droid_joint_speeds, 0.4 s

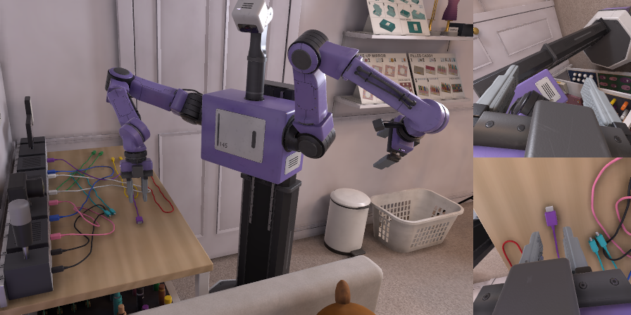R joints 124 58 52 128 -61 -76 30, 411 -181 81, 8 11 -99, 82 -57 0, 33. L joints 157 -6 -90 124 30 -119 63, 34 438 304, -48 -56 -67, 69 24 -69, 94. Torso joints 685. Base. Camera 1177 722 675, -77 -53 -36, -59 81 5

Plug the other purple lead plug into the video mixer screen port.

[-0.11, -0.05, -0.04, -0.03, -0.15, 0.11, -0.01, 0.65, 0.00, 0.00, 0.00, 0.00, 0.00, 0.00, 0.00, 0.00, 0.000, 0.000, 0.000, 0.000]
